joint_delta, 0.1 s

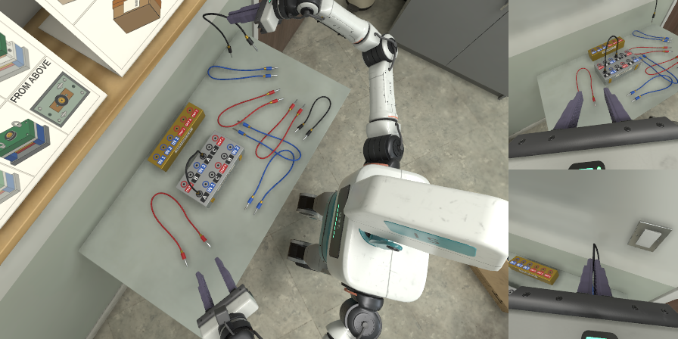R joints 123 78 -90 86 -98 65 13, 592 -533 362, 85 -6 -52, -8 -100 -1, 4. L joints 83 61 -36 116 -84 91 16, 467 211 317, 54 -46 -71, -64 -77 0, 50. Torso joints 325. Base. Camera 372 87 1085, 6 -22 -97, -97 -23 0

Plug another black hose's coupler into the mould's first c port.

R504502511487520500466496 B500500500
